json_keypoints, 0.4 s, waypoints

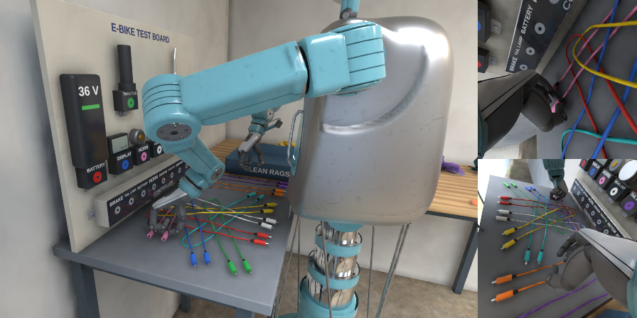R 302 -196 86, -30 7 -95, 67 73 -16, 12, tips 17 28 106, 18 66 108, 6 43 74. L 448 180 1, -7 32 -94, -97 -25 -1, 2, tips 17 -34 106, 18 -58 108, 6 -43 74. Base. Camera 92 739 429, 26 -92 -30, -96 -29 4
{"right": {"points": [339.0, -205.0, 200.3, 291.7, -208.1, 88.8, 313.2, -184.7, 83.7], "thumb": [17.3, 27.8, 106.5], "index": [17.7, 66.3, 107.9], "middle": [6.3, 43.5, 74.0]}, "left": {"points": [456.2, 141.4, 114.5, 437.1, 177.5, 1.1, 458.1, 182.9, 1.4], "thumb": [17.2, -33.9, 106.4], "index": [18.4, -57.7, 107.8], "middle": [6.2, -43.4, 74.3]}, "base": [0.0, 0.0, 0.000]}

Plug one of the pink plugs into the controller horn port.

{"right": {"points": [339.0, -204.9, 200.5, 291.6, -208.2, 89.1, 313.4, -184.4, 83.9], "thumb": [17.4, 27.4, 106.8], "index": [17.6, 66.5, 108.0], "middle": [6.0, 43.6, 74.7]}, "left": {"points": [456.2, 141.8, 116.6, 437.3, 178.3, 3.4, 456.7, 183.2, 3.5], "thumb": [20.9, -56.4, 91.6], "index": [23.6, -36.7, 91.7], "middle": [6.3, -43.5, 69.2]}, "base": [-0.1, 0.1, 0.000]}
